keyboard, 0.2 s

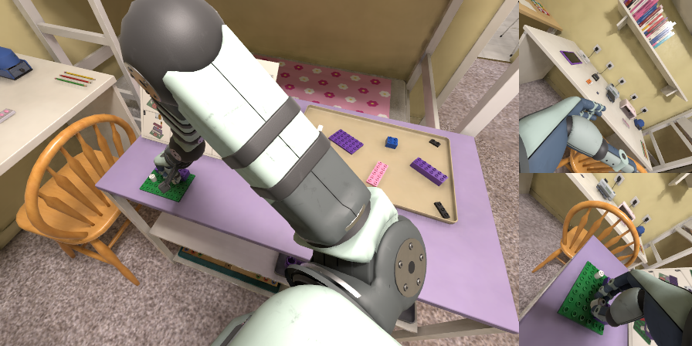R -232 537 383, 0 100 0, -83 0 56, 8, tips 12 28 104, 20 47 106, 5 49 105, -8 37 47. L -505 333 37, -16 -9 98, 94 -31 12, 81, tips 13 10 103, 18 -89 104, 3 -89 105, -11 -90 102. Base. Head -47 53. Camera 589, 0 80 60, 100 0 0

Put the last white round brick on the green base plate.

R> d2 f4 s1 k2 j1 x8 L> s1
